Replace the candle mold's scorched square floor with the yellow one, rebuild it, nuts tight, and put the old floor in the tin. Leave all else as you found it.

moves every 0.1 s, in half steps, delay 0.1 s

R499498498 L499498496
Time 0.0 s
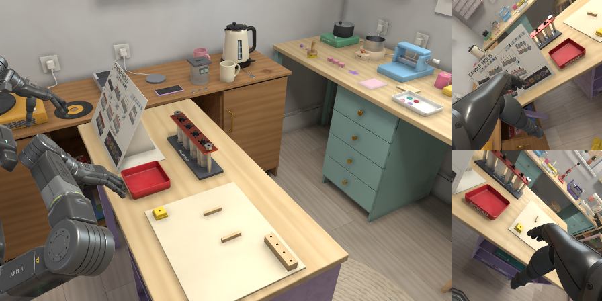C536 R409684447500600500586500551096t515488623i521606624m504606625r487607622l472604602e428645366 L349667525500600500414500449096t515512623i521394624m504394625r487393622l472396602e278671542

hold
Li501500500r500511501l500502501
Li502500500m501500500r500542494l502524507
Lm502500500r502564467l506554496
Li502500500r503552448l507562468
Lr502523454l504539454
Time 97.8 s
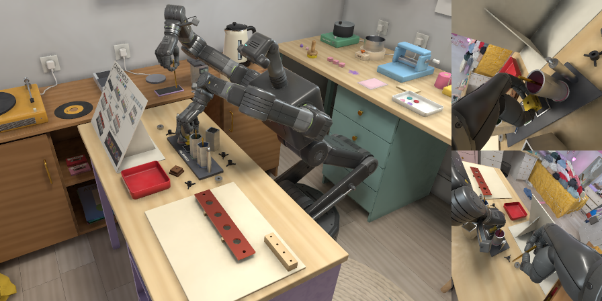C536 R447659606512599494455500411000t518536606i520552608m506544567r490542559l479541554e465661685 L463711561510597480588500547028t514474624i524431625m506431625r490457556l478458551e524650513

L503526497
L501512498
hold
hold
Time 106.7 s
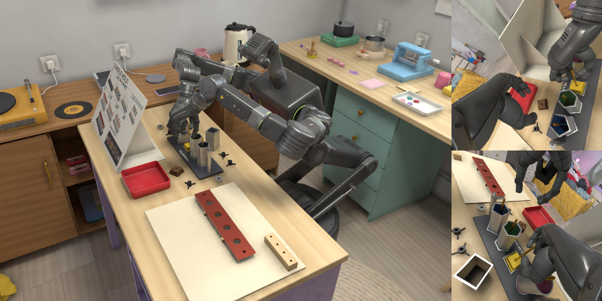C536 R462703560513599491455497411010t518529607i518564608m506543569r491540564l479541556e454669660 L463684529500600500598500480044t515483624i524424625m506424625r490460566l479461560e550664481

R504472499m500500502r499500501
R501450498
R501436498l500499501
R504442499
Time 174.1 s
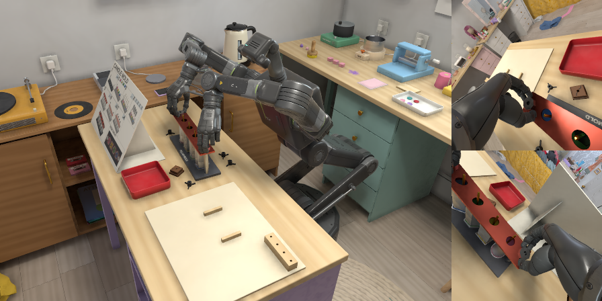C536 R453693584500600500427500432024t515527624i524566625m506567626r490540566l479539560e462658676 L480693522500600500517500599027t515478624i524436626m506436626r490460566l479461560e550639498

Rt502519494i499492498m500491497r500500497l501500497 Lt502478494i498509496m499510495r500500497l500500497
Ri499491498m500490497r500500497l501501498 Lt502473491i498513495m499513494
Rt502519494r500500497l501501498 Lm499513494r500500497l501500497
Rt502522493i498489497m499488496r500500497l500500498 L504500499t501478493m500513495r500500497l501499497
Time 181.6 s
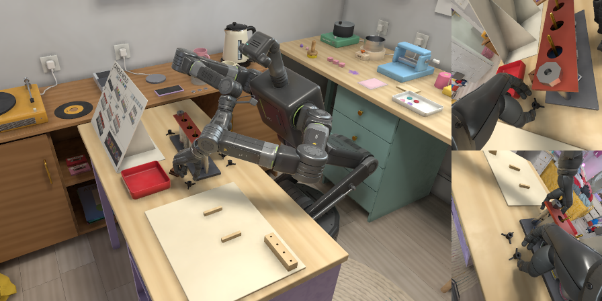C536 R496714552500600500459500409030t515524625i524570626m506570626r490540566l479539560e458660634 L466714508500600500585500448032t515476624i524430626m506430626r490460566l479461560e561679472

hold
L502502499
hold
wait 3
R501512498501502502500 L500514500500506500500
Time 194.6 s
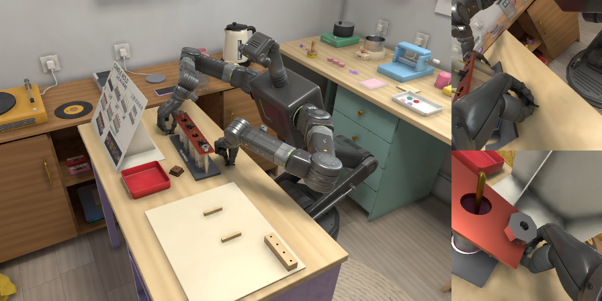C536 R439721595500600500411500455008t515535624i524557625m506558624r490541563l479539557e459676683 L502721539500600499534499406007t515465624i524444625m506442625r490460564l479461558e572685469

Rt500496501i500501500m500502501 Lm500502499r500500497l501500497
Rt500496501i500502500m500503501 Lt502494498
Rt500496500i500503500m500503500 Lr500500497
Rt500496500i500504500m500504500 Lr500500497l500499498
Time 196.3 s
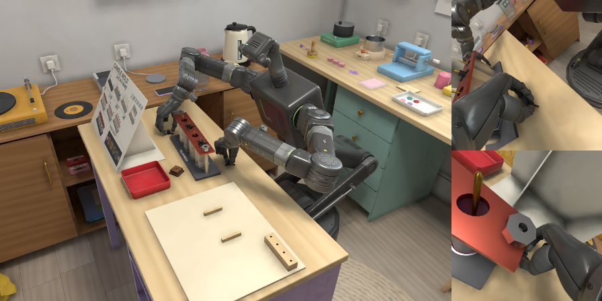C536 R438721594500600500411500455019t515530625i524565625m506564625r490541566l479539559e459677683 L502721539500600499534499406008t515466624i524444625m506442624r490458557l478458551e572685469

Rt500505500i500496500m500495500
Rt500501500i500496500m500495500
Rt500499500i500496500
Rt500503499i500501500m500499499
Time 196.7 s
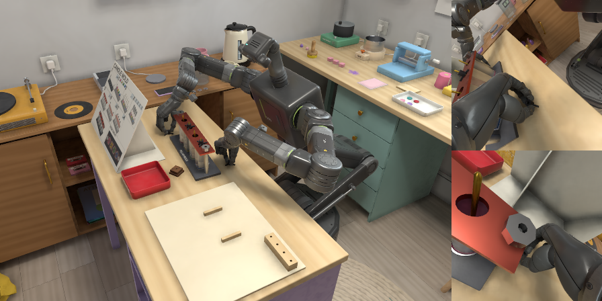C536 R438721594500600499411500455010t515534625i524560625m506559626r490541566l479539559e459677683 L502721539500600499534499406008t515466624i524444625m506442624r490458557l478458551e572685469

Rt501509498i500500499m500498499r500500499
Rt501514496i499499499m500497498r500500497l500500498
Rt501513496i499496499m500495498l501500497
Ri499495499r500500497
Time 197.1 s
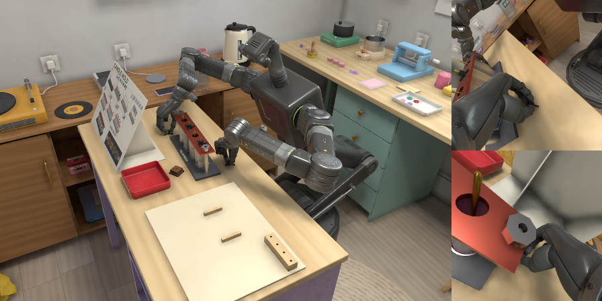C536 R438721594500600500411500455008t515536624i524560625m506558625r490541565l479539559e459677683 L502721539500600499534499406008t515466624i524444625m506442624r490458557l478458551e572685469

Rt500510497m499494498r500500497l501501497
Rm499494497
Rt500508498i499496499r500500497l500500498
Rt500507498i500497499m500496498r500500497l500500498
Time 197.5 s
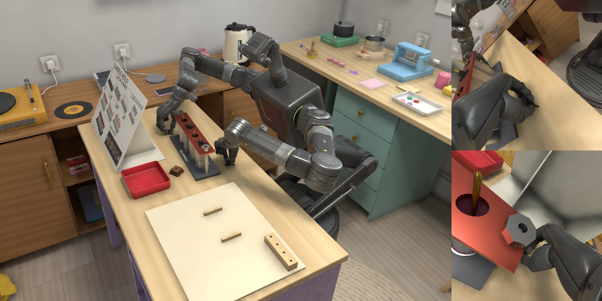C536 R438721594500600499411500455007t515536624i523559625m506558625r490541561l479540555e459677683 L502721539500600499534499406008t515466624i524444625m506442624r490458557l478458551e572685469

Rl500500498
Ri500498499r500501498l500501498
R501494498 L501496498
R501482498 L501482498
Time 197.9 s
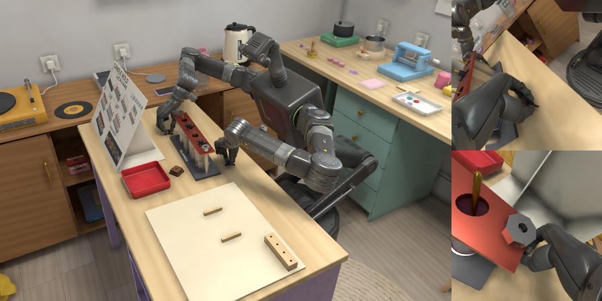C536 R438721594500600500411500455007t515536624i524559625m506558625r490541558l479540553e459677683 L502721539500600499534499406008t515466624i524444625m506442624r490458557l478458551e572685469

R503466497r499501499l500501499 L500468500
R505456497 L498456501
R507444494502498501500 L492446500500496500500e469468508
R508434492502492499500e511476511 L485440498500490500500e468462511
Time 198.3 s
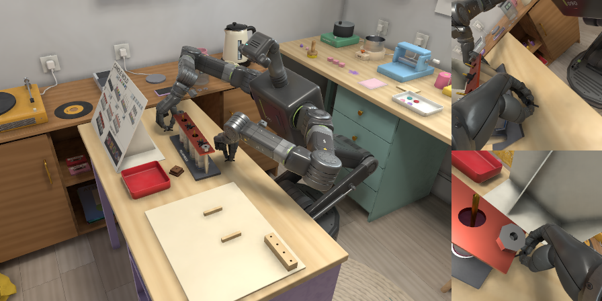C536 R438713594500600500411500455007t515536624i524559625m506558625r490542557l478541551e459673681 L501713539500600499534499406008t515466624i524444625m506442624r490458557l478458551e570681470

R510422489500488500500i499497499r500501499 L475430498500486500500e460456515
R511408487500486500500t500508497 L467418500500482500500t503493498m500502500r500499499e456446520
R516400483500484500500 L457408503500478500500e447440526
R519400478500484500500 L453408502500476500500e444438531
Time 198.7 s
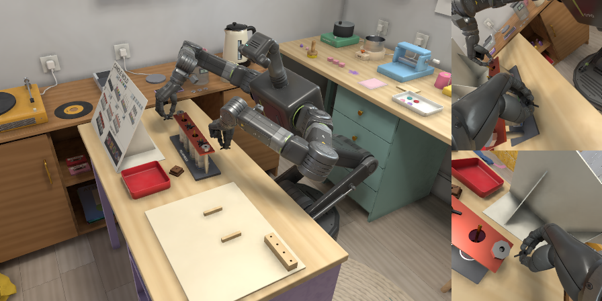C536 R440696592500600500415500447007t515536624i523559625m506558625r490543556l478541551e461664679 L495697539500600499545499410008t516466624i524444625m506442625r490458556l478458551e564672473

R526418473500476500500 L443420503501470502500e441440536
R533442460500460500500e500492492 L426434503501464502500e439440543
R540472454500450500500 L416460504501458502500
R541502452500448500500t499508498i499496499 L412494503500456500500t501492498i498506498
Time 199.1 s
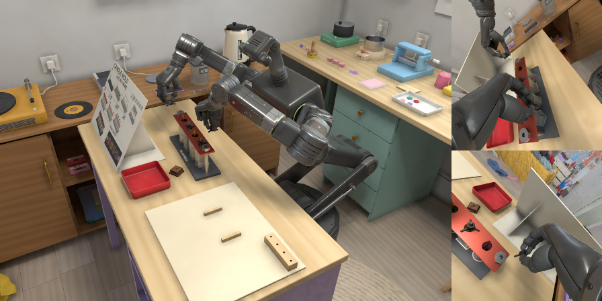C536 R445681587500600500426500433007t515536624i523559625m506558625r490543556l478541551e461659674 L484682540500600500561500421008t516466624i524444625m506442625r490457556l478458551e558664478

R538508455498454501500t499509497m500495498 L424506503501464502500t501490498i498507498m500503499
R529512468500466500500t499510497 L451514503501476502500t501490497
R520510480500480500500t500510497 L475512500499486502500i499507497m500503498
Lt502492497
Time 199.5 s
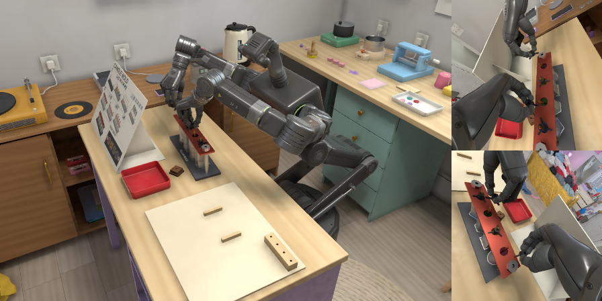C536 R451682578500600501451500413007t514536624i523559625m506558625r490543556l478541551e459661669 L468682541500600500579500439007t516465624i524444626m506442625r490457556l478458551e550660483

L502502499501498502500t502494498i499505498m500502499
hold
hold
hold
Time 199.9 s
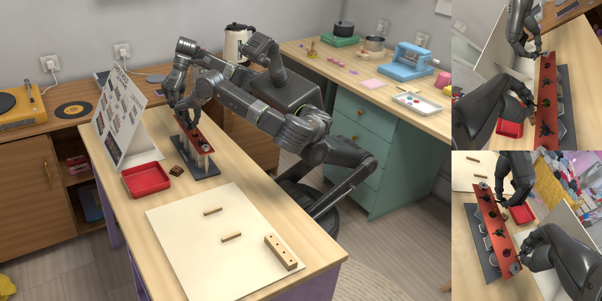C536 R452682577500600500454500411007t514536624i523559625m506558625r490543556l478541551e458662669 L467683541500600500581500441008t516466624i524444625m507442625r490457556l478458551e549660483

hold
hold
L503502497
hold
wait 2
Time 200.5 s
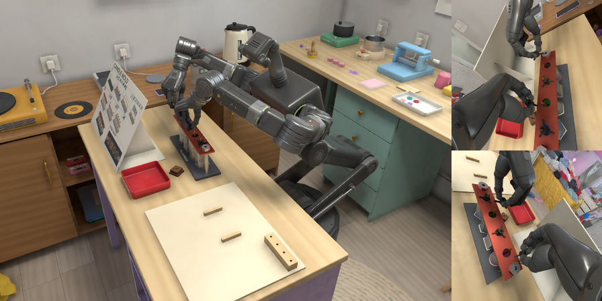C536 R452682577500600500454500411007t514536624i523559625m506558625r490543556l478541551e458662669 L467683541500600500581500441008t516466624i524444625m507442625r490457556l478458551e549660483

R512506491 L510506506
R523510484 L516510512
R527512478 L518512514e490488511
R526510481 L516510512e489484513
R515506488 L511506510500500500500
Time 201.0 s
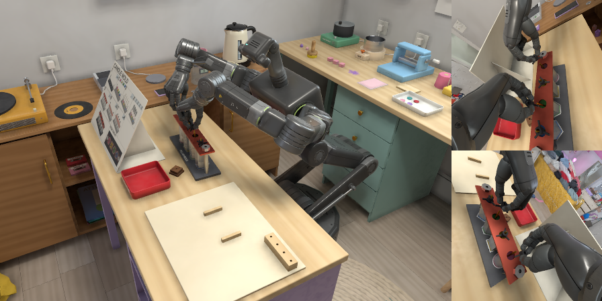C536 R456684574500600500454500411007t514536624i523559625m506558625r490543556l478541551e458661666 L469685543500600500581500441008t516466624i524444625m507442625r490457556l478458551e551659483

hold
L504504499
hold
hold
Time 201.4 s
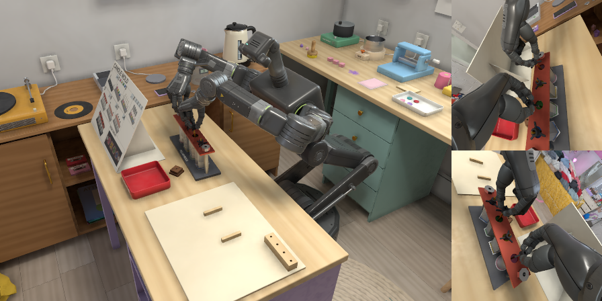C536 R457685573500600500454500411007t514536624i523559625m506558625r490543556l478541551e458661666 L470685544500600500581500441008t516466624i524444625m507442625r490457556l478458551e551659483

R506502498
R506506500 L504504499
R504508501 L503508497
R502510499 L503512497
